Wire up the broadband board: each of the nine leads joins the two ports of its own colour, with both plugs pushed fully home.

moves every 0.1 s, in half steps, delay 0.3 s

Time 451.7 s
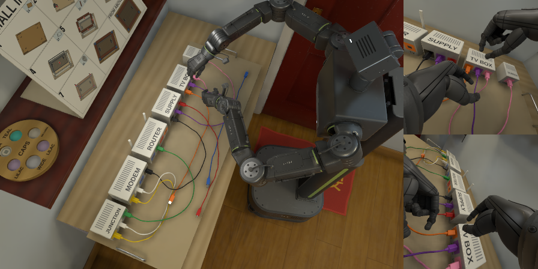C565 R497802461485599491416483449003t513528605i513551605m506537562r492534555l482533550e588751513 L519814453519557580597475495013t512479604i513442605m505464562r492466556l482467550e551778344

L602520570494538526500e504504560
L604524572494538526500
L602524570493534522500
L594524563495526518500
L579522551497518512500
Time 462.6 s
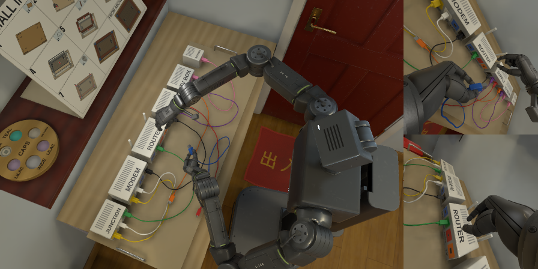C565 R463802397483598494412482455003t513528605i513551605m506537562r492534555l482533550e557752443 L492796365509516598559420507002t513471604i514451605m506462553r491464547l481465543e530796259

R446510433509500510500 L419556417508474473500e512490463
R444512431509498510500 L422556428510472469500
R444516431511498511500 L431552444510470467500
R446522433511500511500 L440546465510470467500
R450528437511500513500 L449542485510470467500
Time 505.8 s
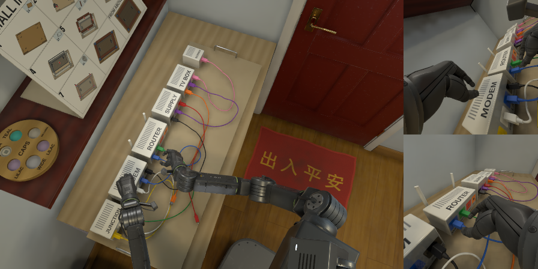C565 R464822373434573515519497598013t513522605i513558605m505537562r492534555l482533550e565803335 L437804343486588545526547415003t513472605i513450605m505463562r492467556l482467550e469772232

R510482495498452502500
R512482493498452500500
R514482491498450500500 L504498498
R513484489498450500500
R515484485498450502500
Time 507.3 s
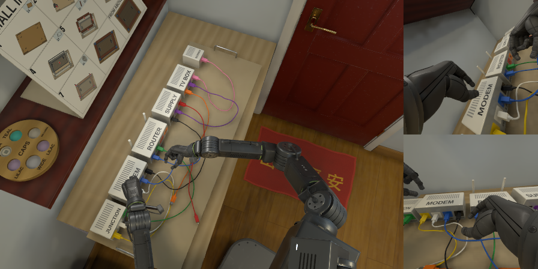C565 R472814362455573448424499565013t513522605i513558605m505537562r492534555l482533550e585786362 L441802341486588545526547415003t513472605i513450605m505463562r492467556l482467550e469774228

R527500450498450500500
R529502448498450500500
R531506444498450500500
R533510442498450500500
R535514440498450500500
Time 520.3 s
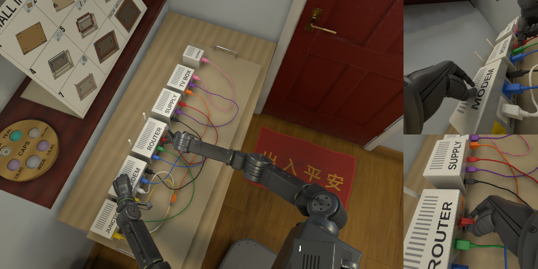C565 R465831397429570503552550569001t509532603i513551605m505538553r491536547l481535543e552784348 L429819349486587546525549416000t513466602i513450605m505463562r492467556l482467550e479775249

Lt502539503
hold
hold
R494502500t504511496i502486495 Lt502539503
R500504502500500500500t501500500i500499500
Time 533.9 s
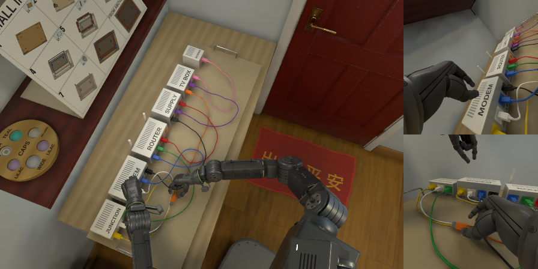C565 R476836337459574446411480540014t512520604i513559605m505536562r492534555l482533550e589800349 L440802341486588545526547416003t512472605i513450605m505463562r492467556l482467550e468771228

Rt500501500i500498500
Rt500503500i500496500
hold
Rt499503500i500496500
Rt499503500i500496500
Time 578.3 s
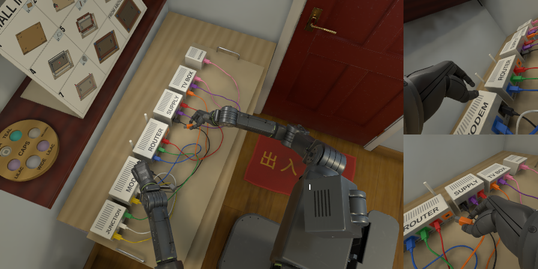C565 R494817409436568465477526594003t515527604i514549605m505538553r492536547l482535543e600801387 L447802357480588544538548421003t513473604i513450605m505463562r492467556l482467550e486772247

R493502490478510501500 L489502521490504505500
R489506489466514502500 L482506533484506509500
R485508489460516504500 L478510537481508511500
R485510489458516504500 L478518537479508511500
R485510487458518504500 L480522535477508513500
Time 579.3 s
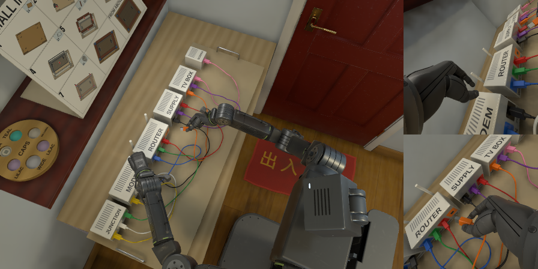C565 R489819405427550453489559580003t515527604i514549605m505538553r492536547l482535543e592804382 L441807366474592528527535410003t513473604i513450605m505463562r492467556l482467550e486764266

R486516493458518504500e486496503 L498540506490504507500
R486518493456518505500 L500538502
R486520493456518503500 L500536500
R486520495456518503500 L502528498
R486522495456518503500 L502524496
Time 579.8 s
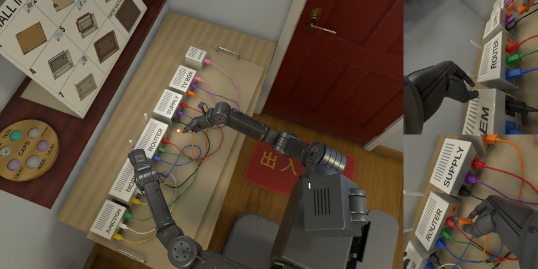C565 R485822404420533450496581559003t515527604i514549605m505538553r492536547l482535543e590805380 L439816369469593519521526406003t513473604i513450605m505463562r492467556l482467550e491765275

R482526499458518504500 L500524498
R480528501458518504500 Lt503505502
R482528503462516502500t501511497i502487495 Lt505507503
R484526501468512502500 Lt506510504
R482530503478508501500 Lt506514505
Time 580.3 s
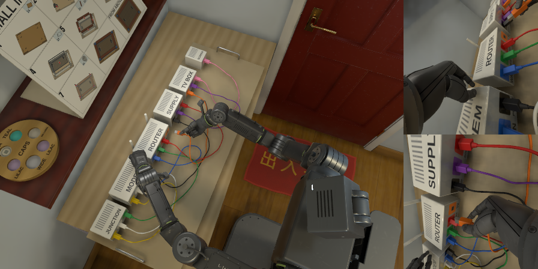C565 R482826403413515453499595531003t515527604i514549605m505538553r492536547l482535543e584806376 L439819369468593518520526406000t509466602i513450605m505463562r492467556l482467550e492766277

R478532505t501512496i501488495 Lt506517506
R482524505 Lt507519506
Rt501514496i502487495 Lt508521506
R496506500t501512497i502489496 Lt508522505
Lt509524505
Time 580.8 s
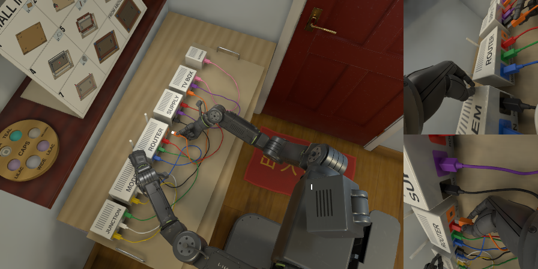C565 R478831404410505458499599513003t515526605i513548605m505538553r492536547l482535543e579806375 L439819370468593519520526406000t510462602i513450605m505463562r492467556l482467550e492766278

Rt501512496 Lt509526504
Lt509527504
Lt510529504
Lt510530504
R498498498 Lt511531504
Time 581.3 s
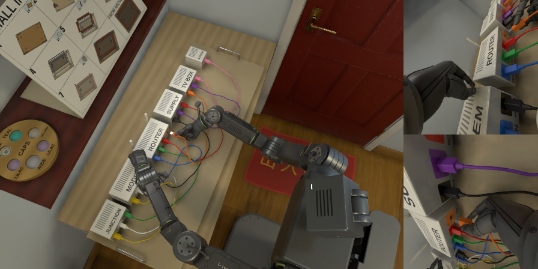C565 R478833404409505458499599513003t515527605i514548605m505538553r492536547l482535543e579806375 L439819370468593519520526406000t511464602i513450605m505463562r492467556l482467550e492766278

R496500498 Lt511532504
Lt511533503
Lt511533503
Lt511534502
Lt511534502
Lt512535502
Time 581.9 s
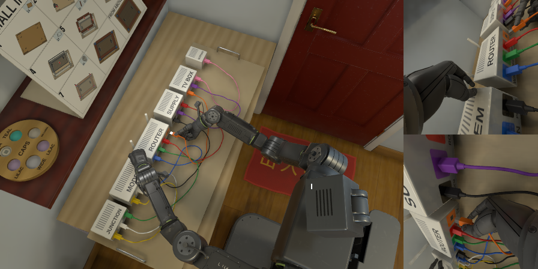C565 R477833404409505458499599513003t515527604i514548605m505538553r492536547l482535543e579805375 L439818370468593519520526406000t512467603i513450605m505463562r492467556l482467550e492766278

hold
Lt512535502
hold
hold
Lt511534502
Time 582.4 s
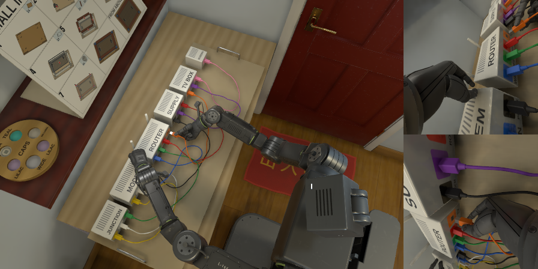C565 R477833404409505458499599513003t515527604i514548605m505538553r492536547l482535543e579805375 L439818370468593519520526406000t513469603i513450605m505463562r492467556l482467550e492766278

Lt511533502
Lt510532502
hold
Lt509531502
Lt509530503
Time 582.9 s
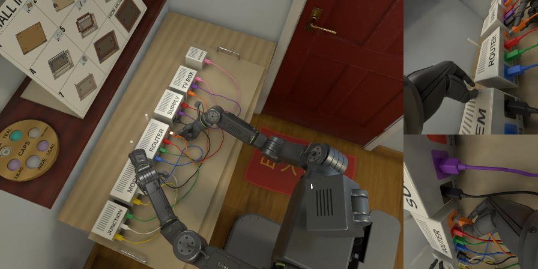C565 R477833404409505458499599513003t515527604i514548605m505538553r492536547l482535543e579805375 L439818370468593519520526406001t513470603i513450605m505463562r492467556l482467550e492766278

Lt508529503
L502524492t508528503
R498500500 Lt507528503
Lt507527503
hold
Lt506526503
Lt506525503
Lt505525503
Lt505524503
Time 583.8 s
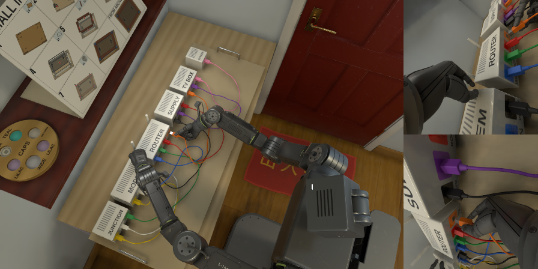C565 R477833404409505458499599513003t515527604i514548605m505538553r492536547l482535543e579805375 L439818370468593519520526406002t514471603i513450605m505463562r492467556l482467550e492766278

hold
Lt504523503
Lt504522503
hold
Lt504521504
Lt503521504
Lt503520504
R492502500502504494500
R486502501503508490500 Lt503520503
R484502501503510490500
R486502501 Lt502521503
R488502503 L496524494
R488502505
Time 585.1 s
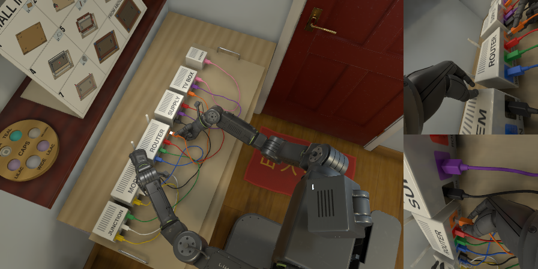C565 R477833404409508460503599514003t515527604i514548605m505538553r492536547l482535543e578805375 L440818370468593518520526406001t513470604i513450605m505463562r492467556l482467550e492765278

R488502505t502514496i503485494
R486500505t503517494i503483492 Lt502521502
Rt504520493i503480491 Lt501521502
Rt506522492i502478489
R490498503500500500500t507524490i502476487 Lt501522503
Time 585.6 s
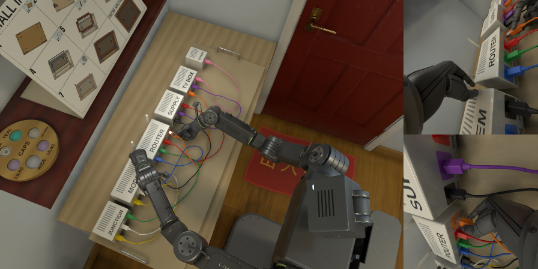C565 R475833405408510462505599515003t513527604i515548605m505538553r492536547l482535543e576805375 L440818370468593518520526406001t513470604i513450605m505463562r492467556l482467550e492766278

Rt507526489
Rt508526489
hold
hold
hold
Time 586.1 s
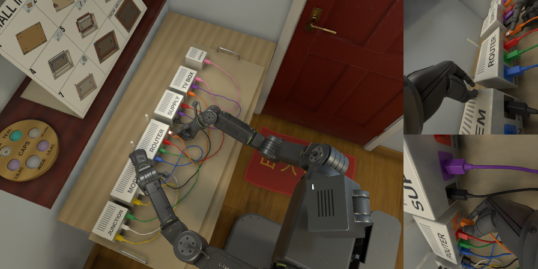C565 R475833405408510462505599514003t512527604i514547605m505538553r492536547l482535543e576804375 L440818370468593519520526406001t512470603i513450605m505463562r492467556l482467550e492766278

Lt502523503
hold
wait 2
Rt509526488i505477488 Lt503523503
hold
R500500498
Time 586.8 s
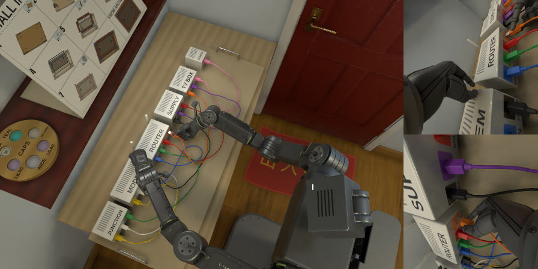C565 R474833405408510462505599514003t512527604i514547605m505538553r492536547l482535543e576804375 L440818370468593519520526406001t511470603i513450605m505463562r492467556l482467550e492766278

R508500496
R512500495 Lt504522503
R512500495t503522491i504479490
R508500496t498513496i503486495
Rt496510497i502489496
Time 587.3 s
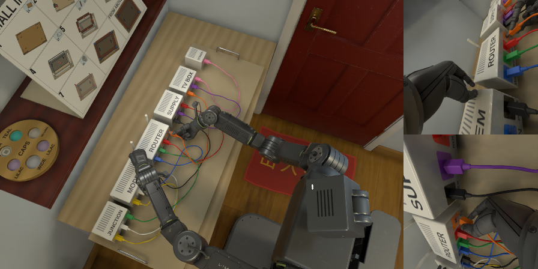C565 R476833405408510462505599515002t520528604i513548605m505538553r492536547l482535543e577805375 L439818370468593519520526406001t511470603i513450605m505463562r492467556l482467550e492766278

Rt495510497
Rt498511497i501487495 Lt504521503
hold
Lt505520504
hold
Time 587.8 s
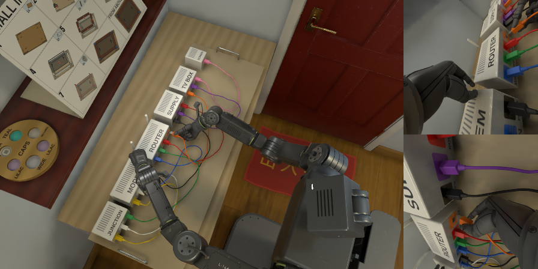C565 R477833404408510462505599515003t516527604i514548605m505538553r492536547l482535543e578806374 L439818370468593518520526406001t512470603i513450605m505463562r492467556l482467550e492766278

Lt505519503
R496502498
hold
Lt504520503
R498502500
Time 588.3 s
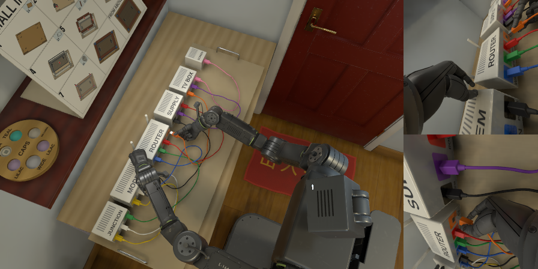C565 R477833404408510462505599515004t516526605i515548605m505538553r492536547l482535543e578806374 L439818370468593518520526405001t512470604i513450605m505463562r492467556l482467550e492766278

R498502500
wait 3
R496502500502496504500
R494504498502490508500
R492504498503486510500 L500524494
R492504498503486510500
R492504500502490508500
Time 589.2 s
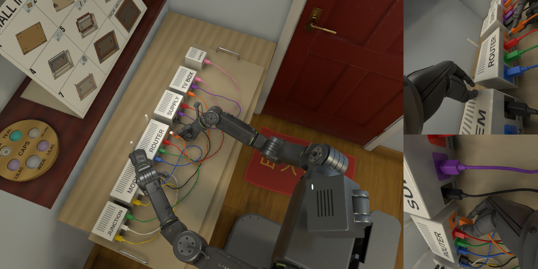C565 R477833404408509461504599515004t516526605i515548605m505538553r492536547l482535543e578805374 L439818370468593518520526405001t512470603i513450605m505463562r492467556l482467550e492766278

R490504503502494504500 Lt505519503
R490502503
R490502503
R490502503
R490502503
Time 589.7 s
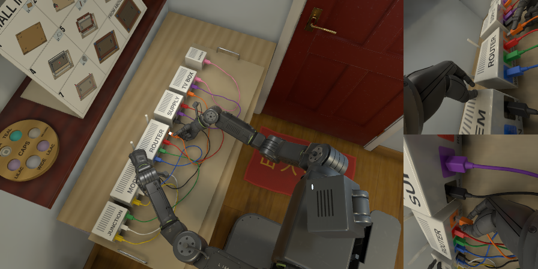C565 R475833404411505454497599517004t516526605i515548605m505538553r492536547l482535543e576804375 L440818370468593518520526406001t512470603i513450605m505463562r492467556l482467550e492766278

Rt503512496
Rt503514496i501487494
Rt504516495i502484493
Rt504519493i502482491 Lt506519504
Rt504522492i502480490
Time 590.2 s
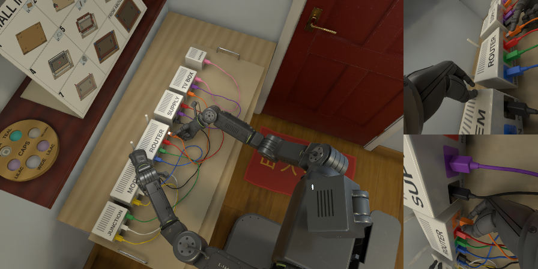C565 R474833404411505454497599517003t515526605i515548605m505538553r492536547l482535543e575803376 L440818370468593518520526406001t512470603i513450605m505463562r492467556l482467550e492766278

Rt503524490i500477487 Lt506519504
Rt504526489i502475487 Lt506519503
Ri504477488
Lt506520502
hold
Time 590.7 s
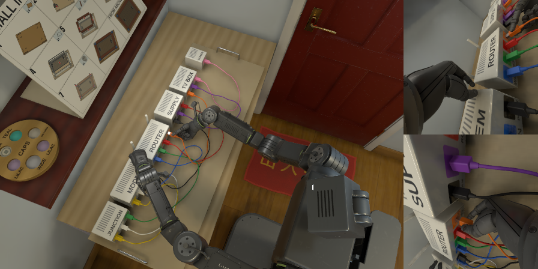C565 R474833404411505454497599517003t515526605i514547605m505538553r492536547l482535543e575803376 L440818370468593519520526406000t511469604i513450605m505463562r492467556l482467550e492766277

hold
R496502502496500498500 Lt506521503
R494500504492500496500
R492500504492500494500 L498524496
R490500505494500494500 Lt506522503
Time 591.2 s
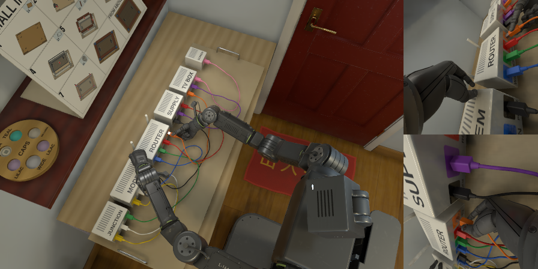C565 R474833404411505454497599516003t515526605i514547605m505538553r492536547l482535543e575803376 L440818370468593518520526406000t512469603i513450605m505463562r492467556l482467550e492766278

R488500505496502494500 L498526496
R486498503498502494500
R484496503498502492500
R482496503
R482496503 L498526494
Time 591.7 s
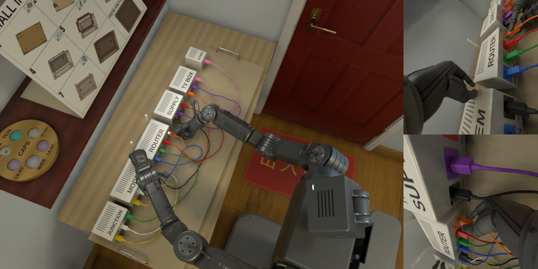C565 R473833405411506455500599512003t514527605i514547605m505538553r492536547l482535543e573802377 L440818370468593519520526406001t511470603i513450605m505463562r492467556l482467550e493766278

R482496503500500498500 Lt507521504
Lt507521504
hold
hold
Lt508522504
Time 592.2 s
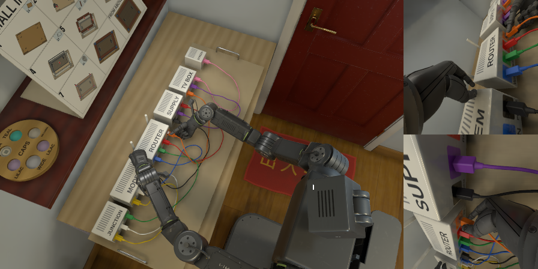C565 R472832405411508455503599511002t514527604i513548605m505538553r492536547l482535543e571800377 L440818370468593519520526406000t511469603i513450605m505463562r492467556l482467550e493766278

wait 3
R488498503 L500526496t509524504
hold
Lt509525503
hold
Lt510526503
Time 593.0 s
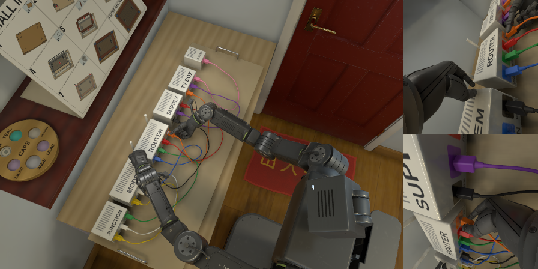C565 R472832405411508454503599511002t514528604i513548605m505538553r492536547l482535543e570800378 L439818370468593519520526406000t510468604i513450605m505463562r492467556l482467550e493766278

Lt510527503
hold
hold
Lt510527504
Lt511527504
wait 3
Lt512527503
Lt512528503
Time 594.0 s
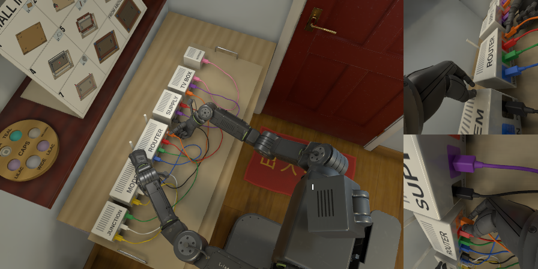C565 R471832405411508454503599511002t514528604i513548605m505538553r492536547l482535543e570800378 L439818370468593519520526406000t509468603i513450605m505463562r492467556l482467550e493766278

hold
hold
Lt513528503
Lt513529503
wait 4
R496500500t505520492i504480491 Lt514529503
R498502500t502508498i501492497
R500502498t500499500i500501500 Lt514530502
Rt500499500i500501500
R508502496500500502500t500498500i500501500
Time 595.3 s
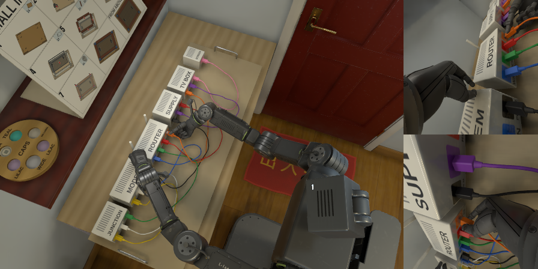C565 R471832405411508454503599512003t515527604i513548605m505538553r492536547l482535543e570800378 L439818370468593519520526406000t510469603i513450605m505463562r492467556l482467550e493766278

R517500491502498506500t500501500i500499500
R527500488505498510500t500498500i500502500
R527498488505498510500 Lt514527503
R519500491502498508500i500502499
R510500495m500500501r500499501l500500501 Lt514525504
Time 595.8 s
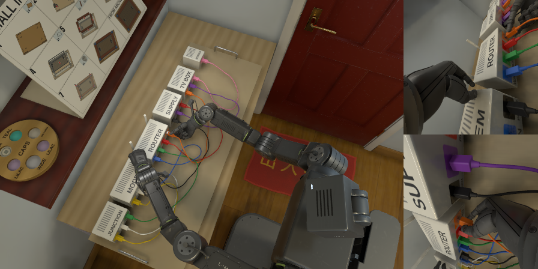C565 R473832404411507454501599512006t515525605i513551606m505538553r492536547l482535543e574803376 L439818370468593519520526406001t511470602i513450605m505463562r492467556l482467550e492766278

Rt499501500m500499503r500499503l500500502
Ri500501501m500498504r500499503l500499502 Lt513524503
Rm500499506r500499506l500498505
Rt499500500m500500504l500499503
Rt499500500i499500500r500500503 Lt512524503
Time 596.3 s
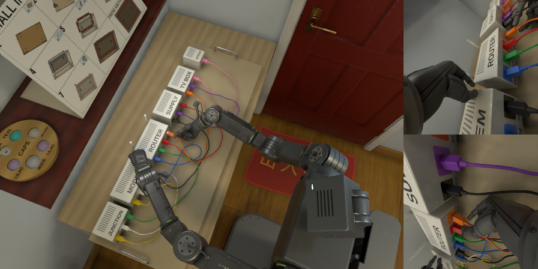C565 R477832403412504453497599514008t514524605i513553605m505537555r492535549l482535544e577805375 L439818370468593519520526406001t512470604i513450605m505463562r492467556l482467550e492766278

Rm500500502r500500502l501500501 Lt511524503
Rm500500502
Rl500500501 Lt510523503
Rm500500502r500500501l500500501
Rl500500502
Lt510522504
Lt509521504
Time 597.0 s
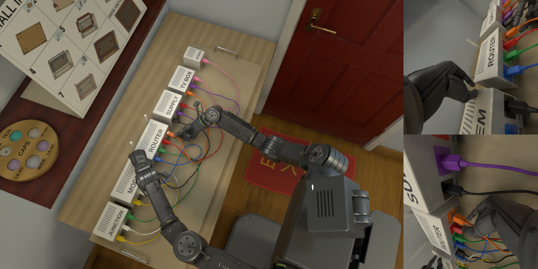C565 R477832403412504453497599514008t513524605i513554606m505536562r492534555l482533550e577805375 L439818370468593518520526406001t513470603i513450605m505463562r492467556l482467550e492766278

Rm500501500
hold
Lt508521503
hold
Lt508522503
Lt507522503
hold
hold
Lt506522503
hold
Lt506523503
hold
Lt505523503
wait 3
Lt505522503
hold
Rt500501500i500498500 Lt504522503
Rt500505500i501494500
R498504498i501494500
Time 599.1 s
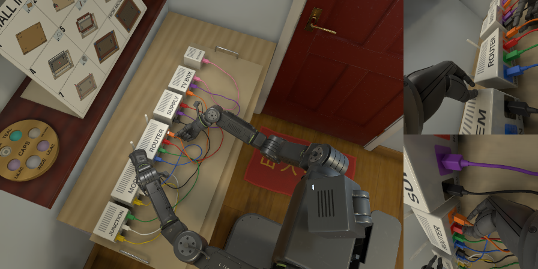C565 R477832403412504453497599514008t513524605i513554606m505537562r492534555l482533550e577805375 L440818370468593518520526406001t512470603i513450605m505463562r492467556l482467550e492766278

R498506496t500505500
Rt500505500i500500499
Rt500505500
Rt500502499i501497499 Lt504522503
Rt500506498i501491498m500500499r500500499l500500499
Rt500506497i501489497m500500497r500500497l501500498
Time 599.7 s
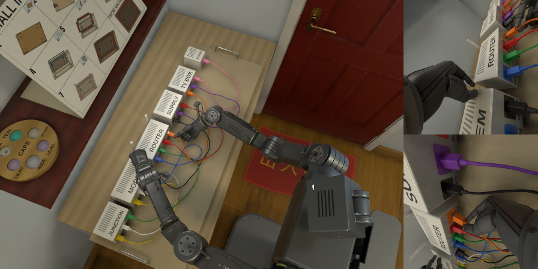C565 R477832403412503453497599514000t513530605i513549605m505537562r492534555l482533550e578805375 L440818370468593518520526406001t512470603i513450605m505463562r492467556l482467550e492766278

R496502504
R494500506m500500497l501500498
R493498510m500500497r500500498l500500498
R489496511t501507498r500500498l500500498
R486496509t501509497i502490497m500500497r500500498l500500498 L496530494
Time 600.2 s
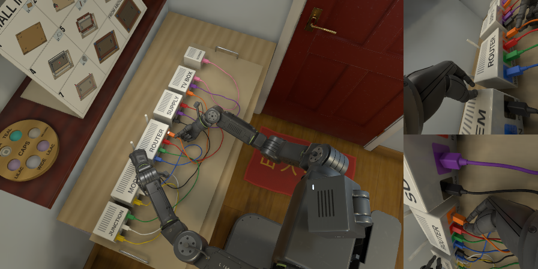C565 R477832403412504453497599514000t513531604i513547605m505537560r492534553l483533548e578805375 L440818370468593518520526406001t512470603i513450605m505463562r492467556l482467550e492766278

R482496507t501511497i502488496r500500498l500500498
R480498507t502513496i503486495m500500498r500500498 L496532494
R478498507t502514495i503485494m500500498r500500498l500501498 L496534494
R476498507t502516494i503482493m500500498r500501498 L496534494
R474498508t502517493i502481492 L496536494
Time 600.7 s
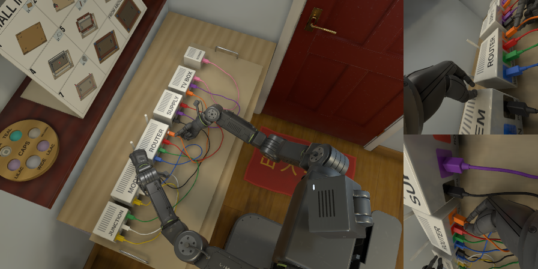C565 R477832404412504453497599513000t512532604i513547605m505537556r492534550l482533545e576804376 L440818370468593519520526406000t511469603i513450605m505463562r492467556l482467550e493766278

R472498508m500501499l500501499 Lt508523504
R470498508m500501499r499501499
Lt510524504
Lt511525504
R482498501 L494532494
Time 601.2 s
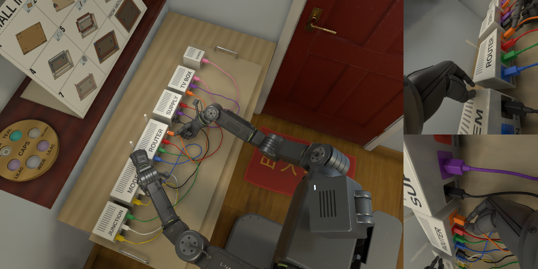C565 R476832405412504453498599513000t512533604i514547606m506538553r492535548l482534543e575803377 L440819370467593519520526406000t508468602i513450605m505463562r492467556l482467550e493766278

R494498496 L496530494t512525505
R498500496 L496528494t512526505
Lt513526505
hold
Lt512526503
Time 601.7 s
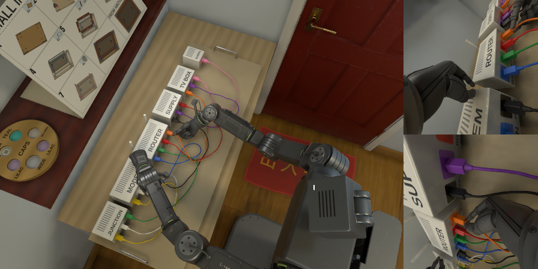C565 R475832405412504453497599513000t513533604i515548606m506538553r491536547l482535543e575803377 L440819370467593519520526406000t508467602i513450605m505463562r492467556l482467550e493766278

Lt512527503
hold
Lt512528503
hold
Lt512529504
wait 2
Lt512528503
hold
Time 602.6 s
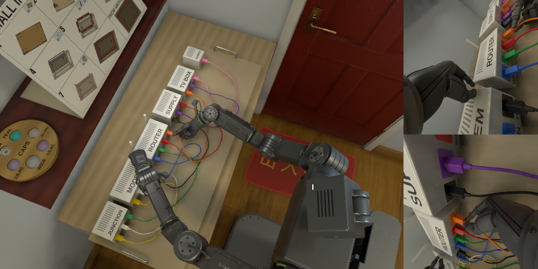C565 R475832405412504453497599514000t514533604i515548606m506538553r491536547l482535543e575803376 L439818370468593519520526406000t510468603i513450605m505463562r492467556l482467550e493766278

Lt512529503
Lt512529503
hold
Lt512530503
hold
hold
Lt512529503
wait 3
Lt513528504
hold
Lt513527504
hold
L500532494
hold
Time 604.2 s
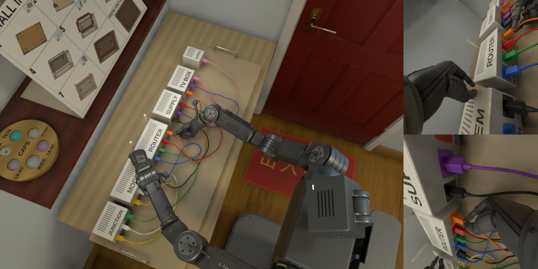C565 R476832405412504453497599514000t514533604i515548606m506538553r491536547l482535543e575803376 L439818370468593519520526406000t511469603i513450605m505463562r492467556l482467550e493766278

hold
Lt512528503
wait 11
Lt512527503
hold
hold
hold
hold
Lt512526504
hold
Lt512525504
hold
hold
hold
Lt512524504
hold
Lt511524504
hold
hold
Lt511524504
hold
hold
hold
Lt511523504
hold
hold
hold
hold
hold
hold
Lt511522504
hold
hold
hold
hold
hold
hold
hold
Lt511522505
hold
hold
hold
Lt510523503
Lt510524503
